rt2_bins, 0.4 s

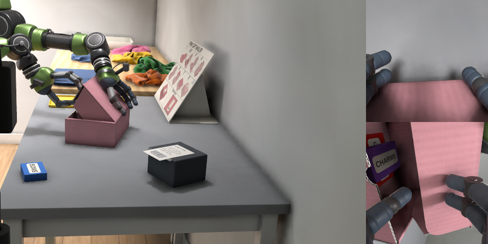R 544 0 917, 95 -4 -30, 30 -1 95, 37, tips 0 -26 145, 12 29 146, -12 27 146. L 700 62 873, 60 -4 -80, -14 -99 -5, 80, tips 0 49 145, 12 -48 147, -12 -48 147. Base. Camera 953 -1481 1284, -4 96 -28, 100 6 7

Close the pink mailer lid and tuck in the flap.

0 122 128 111 128 156 129 169 128 128 129 128 129 128 128 126 129 126 128 128 126 88 128 89 128 128 128 128 128 128 128 128 128 128 128 128
